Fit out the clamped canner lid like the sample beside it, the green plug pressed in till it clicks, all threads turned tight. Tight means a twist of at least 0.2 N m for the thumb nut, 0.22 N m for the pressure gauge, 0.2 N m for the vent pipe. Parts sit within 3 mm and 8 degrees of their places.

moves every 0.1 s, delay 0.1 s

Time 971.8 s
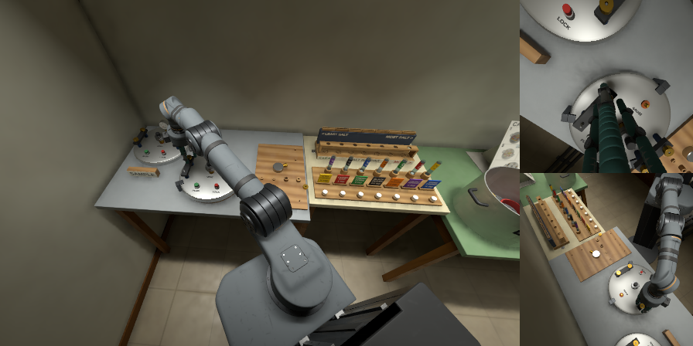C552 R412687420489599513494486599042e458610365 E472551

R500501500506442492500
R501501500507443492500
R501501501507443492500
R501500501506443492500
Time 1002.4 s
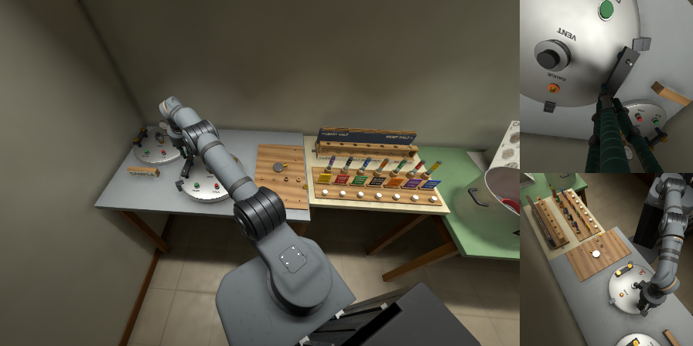C552 R412688420490599513455507411025e456608363 E472551

R498501500499512502500
R498501500497523504500
R498501500497529505500
R498501501497529505500
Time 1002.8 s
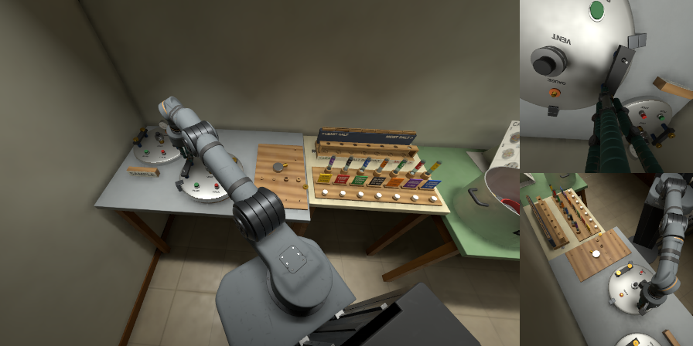C552 R412688420490599513438504421025e455609363 E472551

R498501501498518503500
R499501500499507502500
R499501500500502501500
hold
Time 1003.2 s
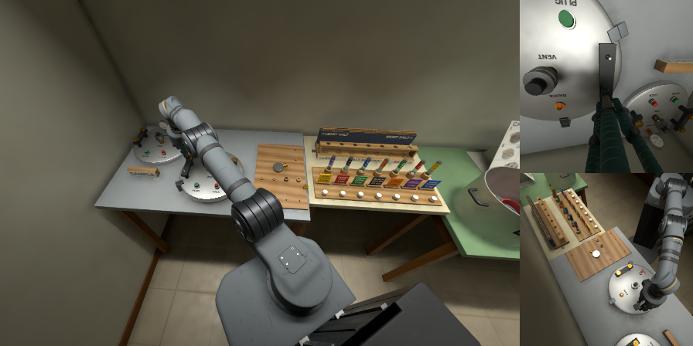C552 R412688420489599513423500436025e455609363 E472551

hold
R499501500500501500511
hold
hold
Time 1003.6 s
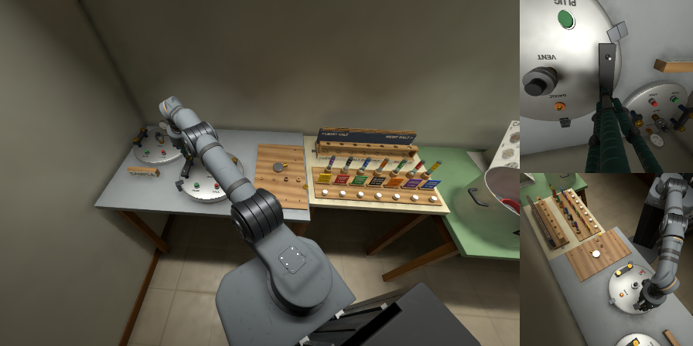C552 R412688420489599513423500436025e455610363 E472551

hold
hold
hold
R501490499500498500500e505486500
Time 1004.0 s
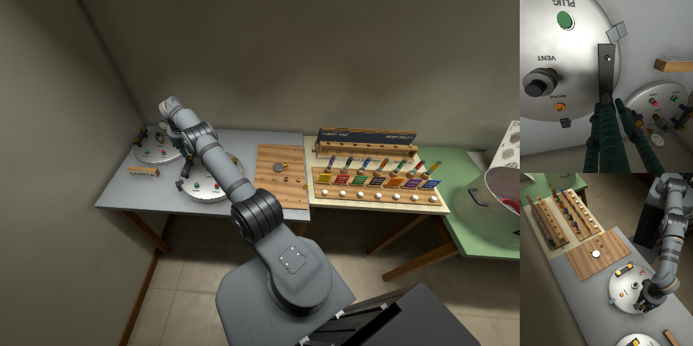C552 R412687420489599513422500437035e455610363 E472551

R505479497500496500500e508472500
R518477496501492499500e513457498
R531483492501487497500e521452497
R543489490500484497500e529452497
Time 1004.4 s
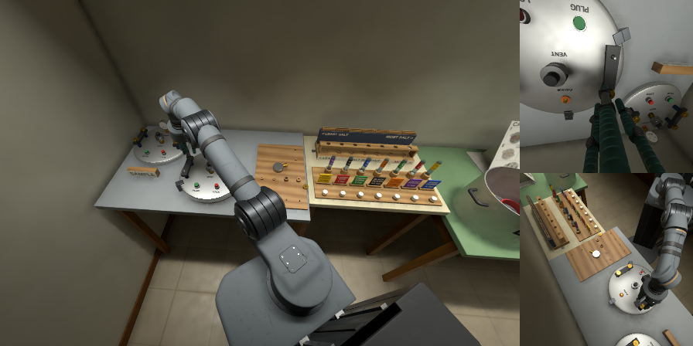C552 R419680418490599513430502428036e461593362 E472551

R551494488500482497500e533456496
R555498487500482496500
R555501486499482496500
R555503486499482496500
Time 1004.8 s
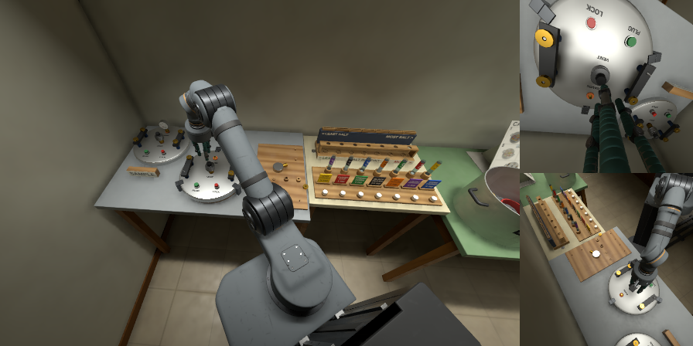C552 R438678414491599512449506414036e471579361 E472551

R555504487499481496500
R554504487499481496500
R554505488499481496500
R554506488499481497500
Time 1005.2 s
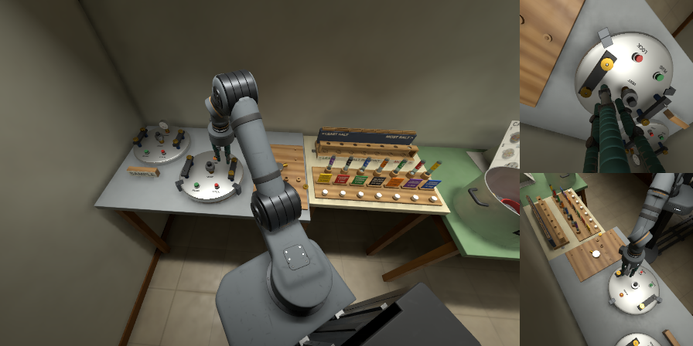C552 R464679408493599510479508403036e489569359 E472551

R555506488499481497500
R555506488499481497500
R553506488499480496500
R552507488499480497500
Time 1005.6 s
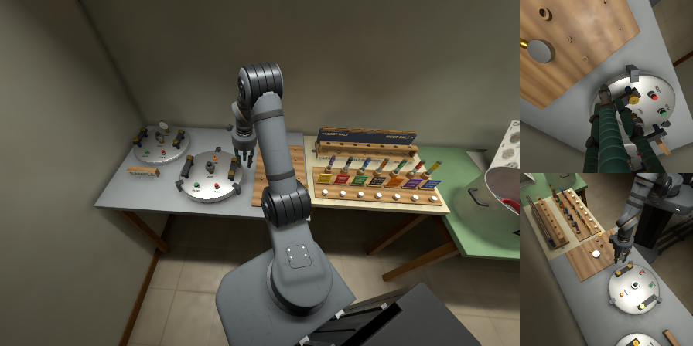C552 R485682403494600508504508400036e500565359 E472551

R553508489498480497500
R555508489498481497500
R554509489499481497500
R553509488499481498500
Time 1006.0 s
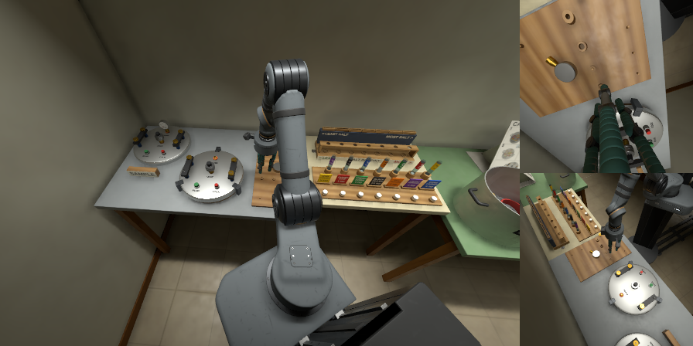C552 R510685398496600505536506407036e518564360 E472551

R552510488499481498500
R553510489499481498500
R553511489499481498500
R552512489499482498500
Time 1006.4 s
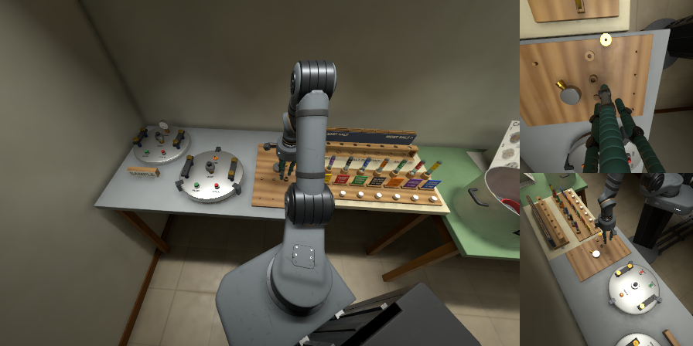C552 R530689393497600503558504419036e530565361 E472551

R550513489499482498500
R545514490499484498500
R537514493499486498500
R523514496499489499500
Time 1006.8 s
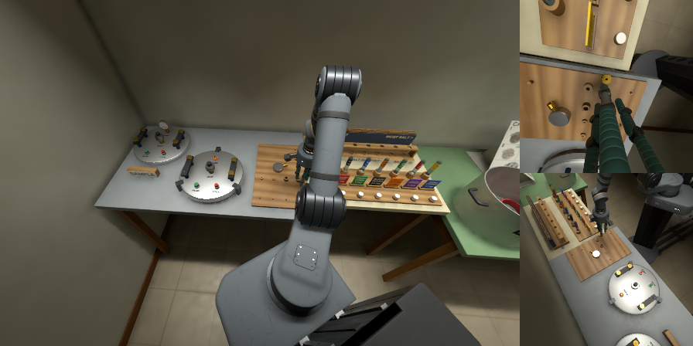C552 R552696389499600501578501437036e548569362 E472551

R511513498499493499500
R504509499500497499500
R501504500500499499500
hold
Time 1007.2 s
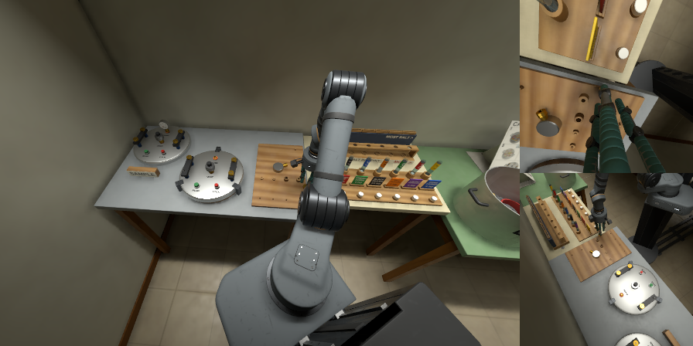C552 R555700388500600500582500443036e551572364 E472551

R500500500
hold
hold
R501510503501499500500
R501519505
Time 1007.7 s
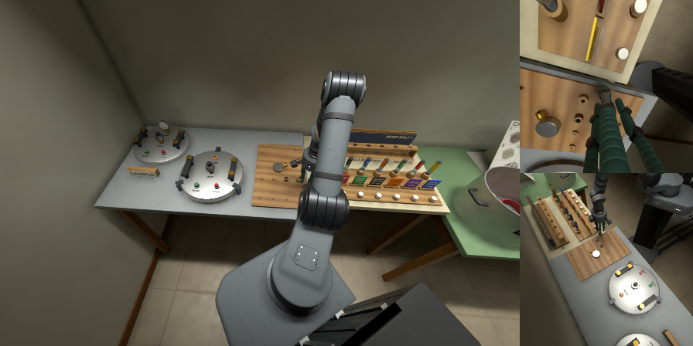C552 R555700388500600500582500443036e550572364 E472551

R501520504
R500514502
R500507500
R500502500
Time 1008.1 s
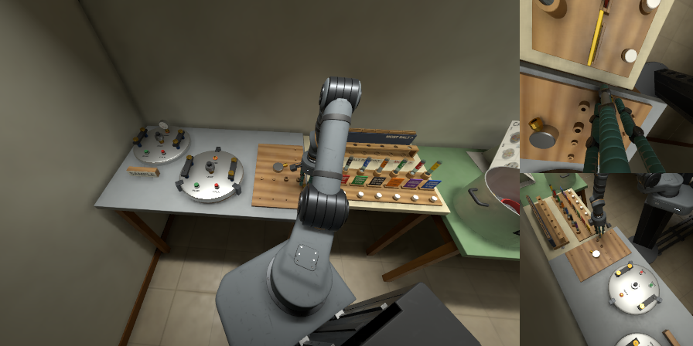C552 R556708389500600500583500444036e551578369 E472551

hold
R500500500500500500489
hold
hold
hold
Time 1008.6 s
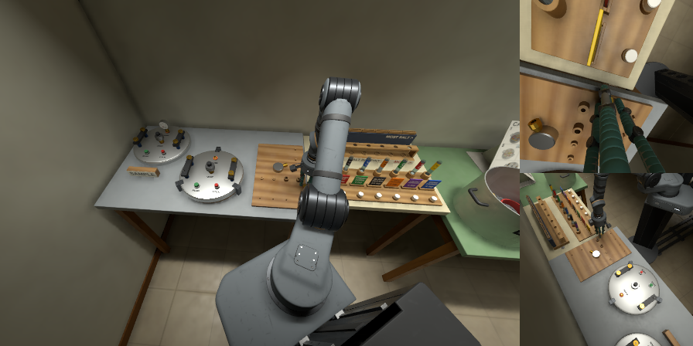C552 R556708389500600501583500444029e552578369 E472551

R500500500500500500489
hold
hold
hold
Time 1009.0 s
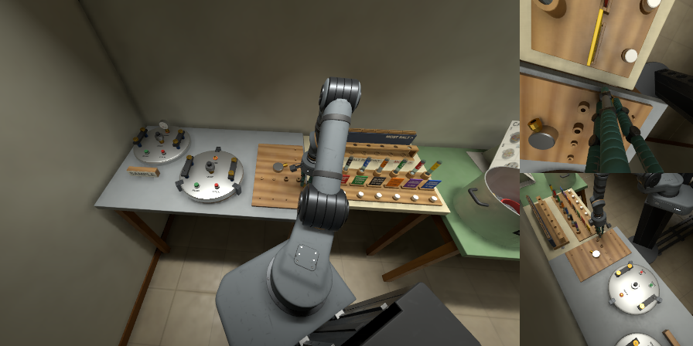C552 R556708389500600501583500444025e552578369 E472551

hold
hold
hold
hold
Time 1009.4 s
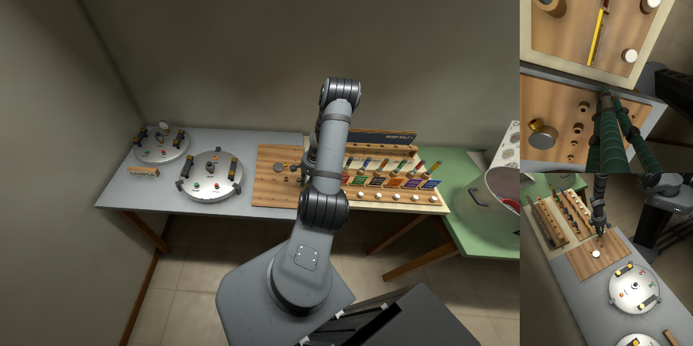C552 R556708389500600501583500444024e552578369 E472551

R499490500500497500500
R496480501500493500500
R484477501500485500500
R470480501499477500500
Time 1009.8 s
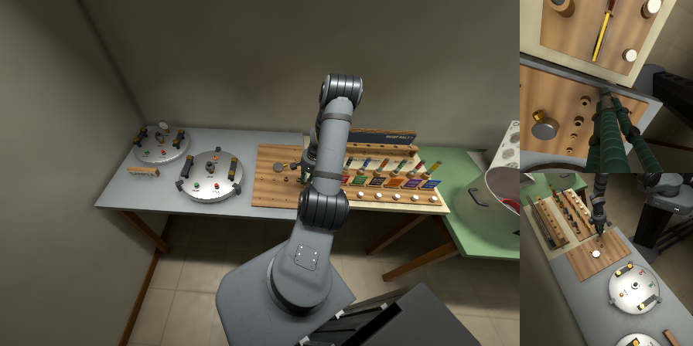C552 R553701390500600501588501453024e549573366 E472551

R457482503499470500500
R449483504500467500500
R446484503500466500500
R446485502500466500500
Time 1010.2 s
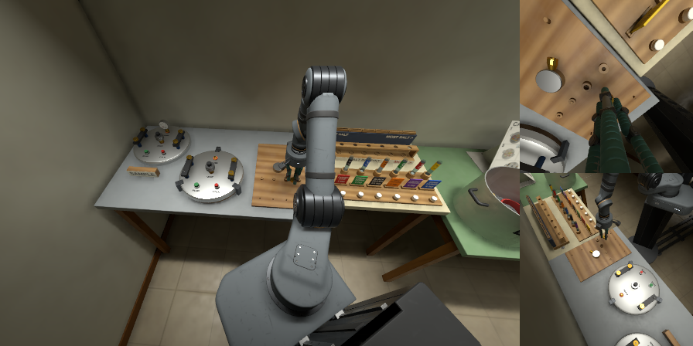C552 R533694391500600501600500499024e534568363 E472551

R445485503500465500500
R445486504499464500500
R445487504499464500500e470499493
R445487504500464501500
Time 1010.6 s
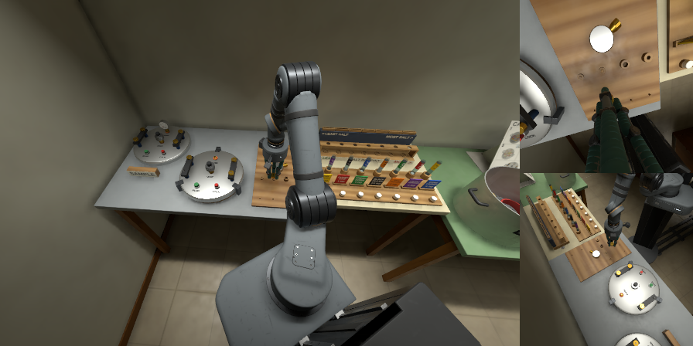C552 R509688393501600500587499550024e519566360 E472551

R445487503500464501500
R444488503500464501500
R444489504500463500500
R445489504500463500500
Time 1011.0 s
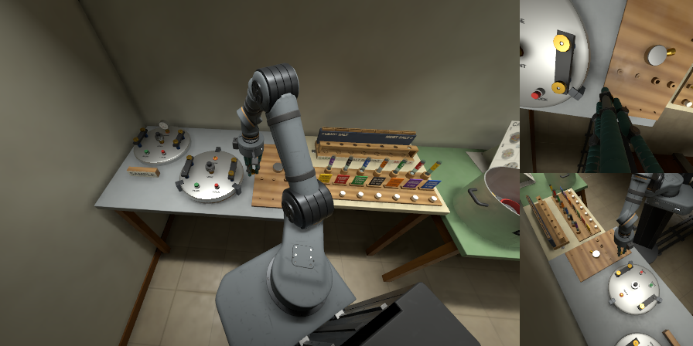C552 R485683394500600500549500587024e505566357 E472551

R445489504500463500500
R445489503500463500500
R443490504500463501500
R444491504500464501500
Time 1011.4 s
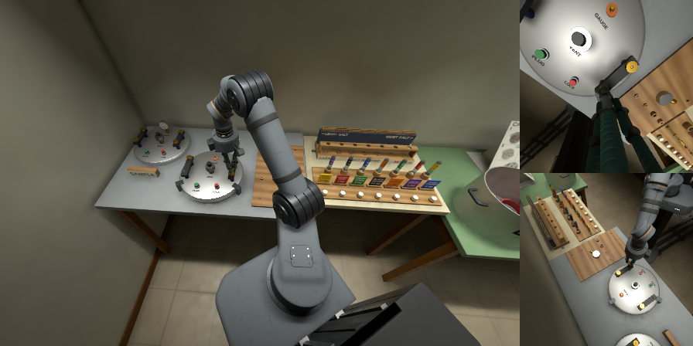C552 R461678395500600500495500600024e490570357 E472551

R445491504501464501500
R444491504501464500500
R444491504501465500500
R444493504501466500500
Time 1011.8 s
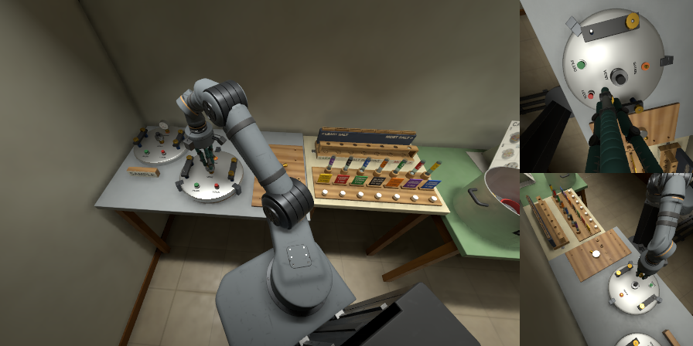C552 R440674397501600500451501587024e479576357 E472551

R445494504500466501500
R448496504500467501500
R454499504501469501500
R463503504502473500500
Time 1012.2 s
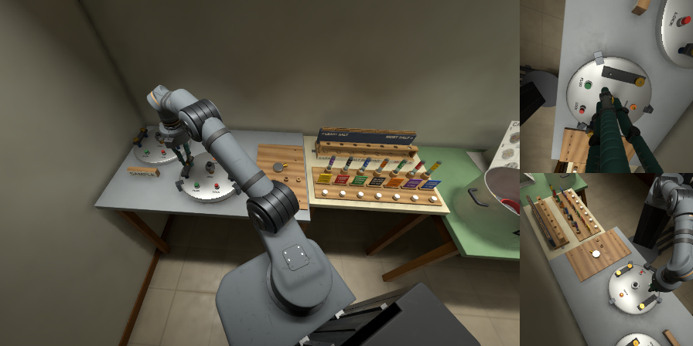C552 R418672398500600499416501554024e461588358 E472551

R479509503501482500500
R492513502501492501500
R499509502501498501500
R501504501500499501500
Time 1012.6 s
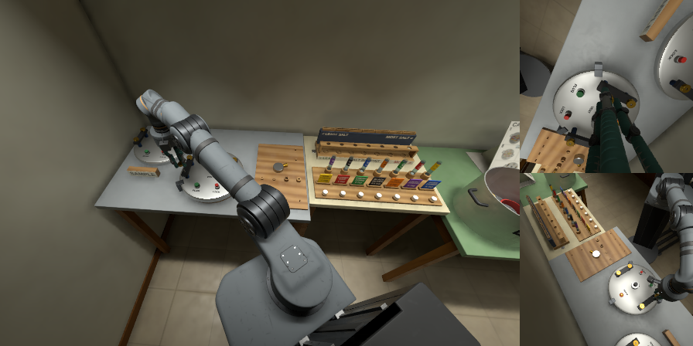C552 R410677399500600501406500534024e452599357 E472551

hold
hold
hold
hold
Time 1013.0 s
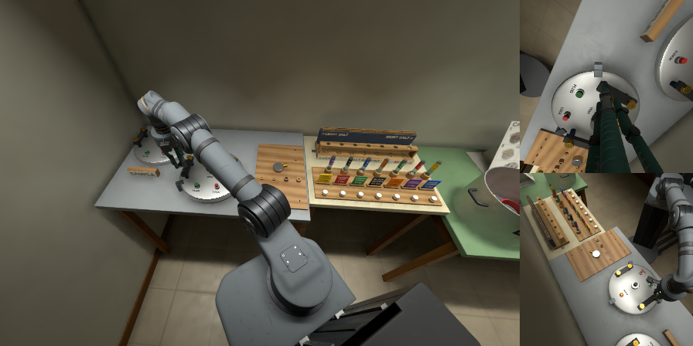C552 R410677399500600500406500533024e453599358 E472551

R500507500
R500515500
R500517500
R500512501
